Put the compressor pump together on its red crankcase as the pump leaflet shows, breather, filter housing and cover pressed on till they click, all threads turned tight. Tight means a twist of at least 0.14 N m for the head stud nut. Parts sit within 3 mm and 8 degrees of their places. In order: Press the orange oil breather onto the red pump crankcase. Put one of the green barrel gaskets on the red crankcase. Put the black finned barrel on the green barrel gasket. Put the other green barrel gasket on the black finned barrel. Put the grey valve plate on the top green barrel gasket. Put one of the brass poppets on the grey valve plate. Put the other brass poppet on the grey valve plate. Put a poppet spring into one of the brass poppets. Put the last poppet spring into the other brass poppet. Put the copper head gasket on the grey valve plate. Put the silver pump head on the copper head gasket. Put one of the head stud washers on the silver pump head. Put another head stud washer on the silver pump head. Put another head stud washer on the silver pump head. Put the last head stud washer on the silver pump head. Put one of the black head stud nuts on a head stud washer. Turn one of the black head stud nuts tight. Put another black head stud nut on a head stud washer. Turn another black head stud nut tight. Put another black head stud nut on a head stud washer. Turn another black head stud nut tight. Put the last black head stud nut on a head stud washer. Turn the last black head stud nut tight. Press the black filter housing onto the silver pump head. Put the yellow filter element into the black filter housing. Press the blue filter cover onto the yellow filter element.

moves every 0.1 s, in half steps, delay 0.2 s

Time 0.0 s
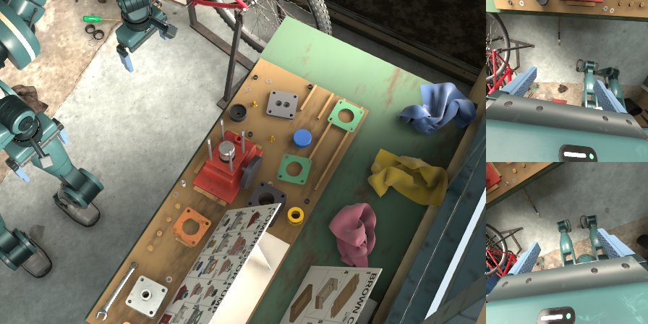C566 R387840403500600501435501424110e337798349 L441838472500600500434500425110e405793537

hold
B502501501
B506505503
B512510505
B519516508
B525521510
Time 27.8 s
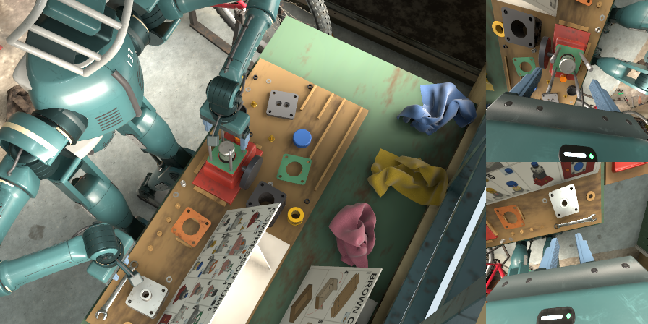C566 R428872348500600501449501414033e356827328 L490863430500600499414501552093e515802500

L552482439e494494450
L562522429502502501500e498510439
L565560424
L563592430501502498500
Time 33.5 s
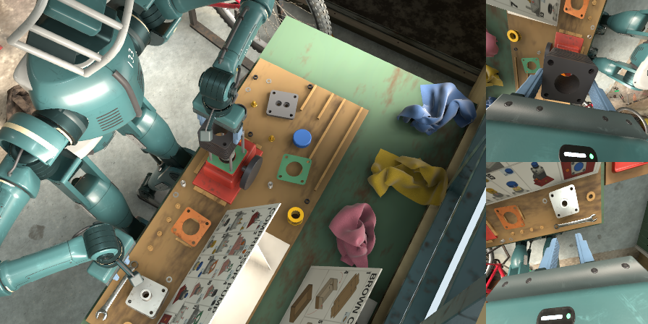C566 R428872347500600501449501414033e356827328 L486851425499600500414499551082e512797496

L513508525e502504528
L504512514e502504513
L501510504e501504504
L498506501e500502500
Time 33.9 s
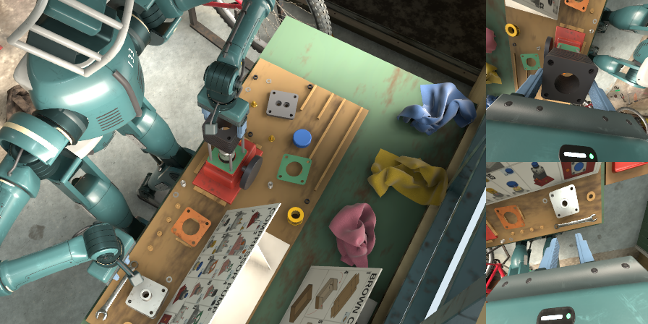C566 R428872348500600501449501414033e356827328 L489854431499600500414499551082e513799501

Le499498502
hold
hold
hold
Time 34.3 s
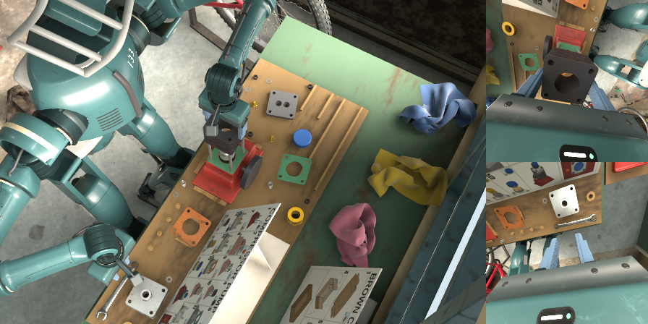C566 R428872347500600501449501414033e356827328 L489856431499600500414499551082e514800502

hold
hold
L498490499
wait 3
L498512499
L498532499
L498546501
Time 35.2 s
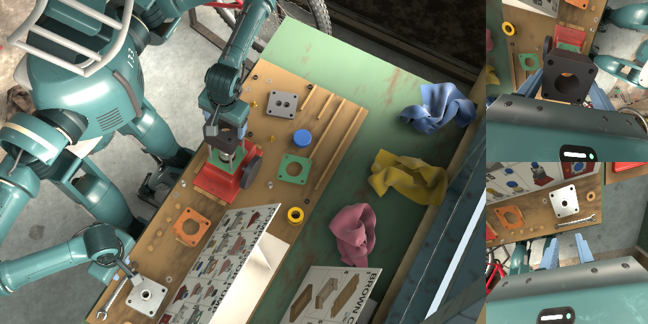C566 R428872347500600501449501414033e356827328 L489857431499600500414500551082e514800501

L498544499
L498546501e506520494
L498546499e506520494
L498546501500502500500e506520495
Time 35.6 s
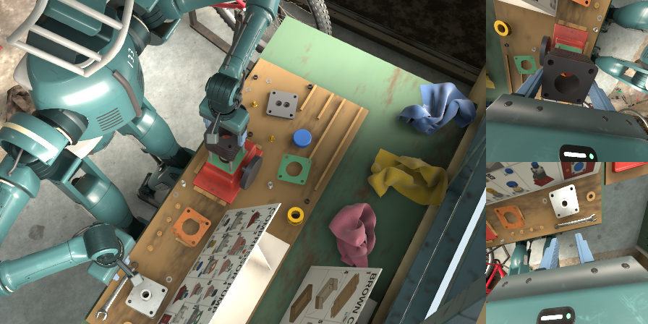C566 R428872347500600501449501414033e356827328 L489868431499600500414500551082e516806500

L498544501e504520493
L498544499e505520491
L498542499e505522491
L498530499e502514492
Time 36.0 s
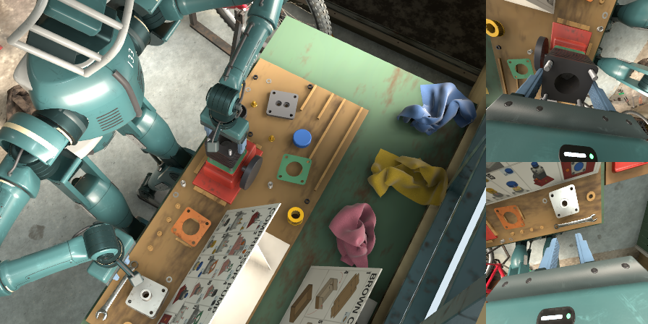C566 R428872347500600501449501414033e356827328 L488880431500600500414500552082e517811499

L498518501e500508494
L498504499e501504498
Le500500500
hold
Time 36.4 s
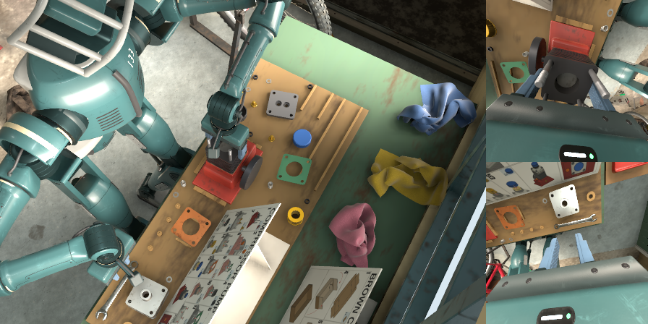C566 R428872347500600501449501414033e356827328 L488886431500600500414500551082e518814498

hold
L498500499500500500510
hold
hold
L499502502
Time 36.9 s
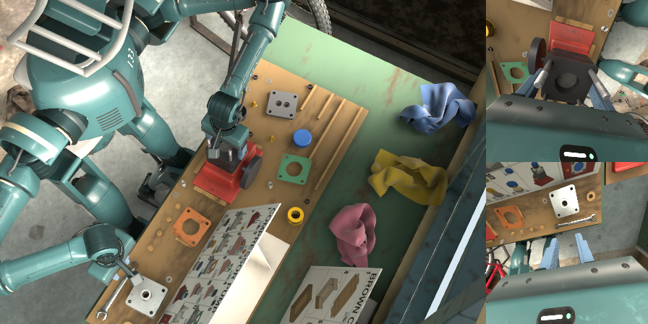C566 R428872348500600501449501414033e356827328 L488886430499600499414500551088e518814498

L501490502
L499466502
L500440500500500500504
L502420501e490456514
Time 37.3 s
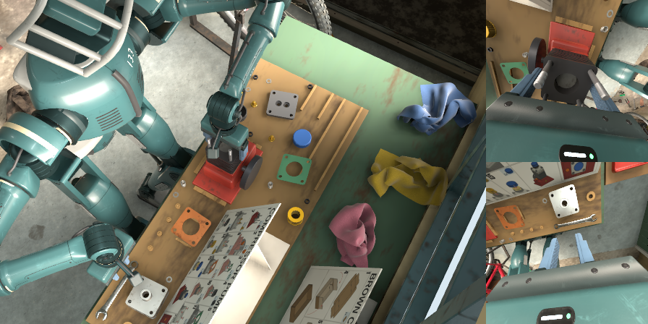C566 R428872347500600501449501414033e356827328 L488884431499600500414500551092e517813498

L505406504500502500500
L509396505501508498500
L517408507501516498500
L525436508501520498500
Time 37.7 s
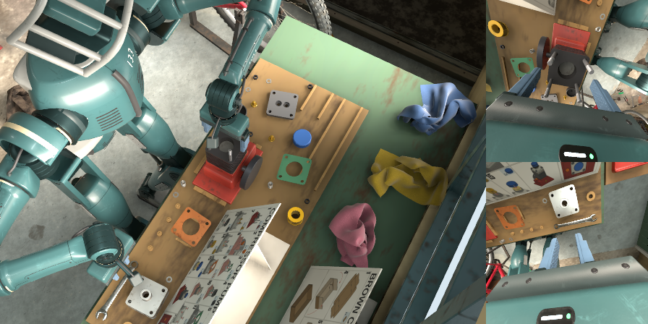C566 R428872347500600501449501414033e356827328 L489867431500600499415500552096e515804501

L539476510501526498500
L553514510499536498500
L567548508499552496500e509536524
L578576505498570493500e511548524
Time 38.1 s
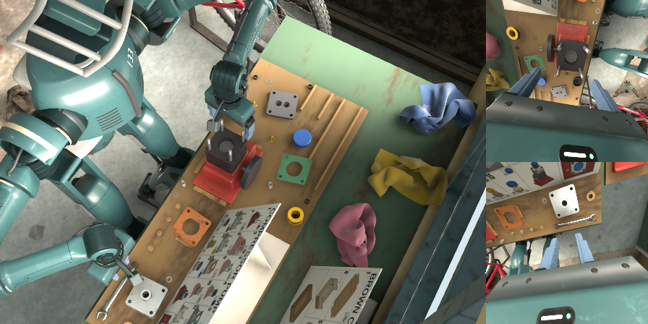C566 R428872347500600501449501414033e356827328 L495856433501600499425502566096e515804506

L584590501499582491500e512554516
L584598499499588489500e511558512
L581602494502588488500e510554503
L580608491502586488500e507550496
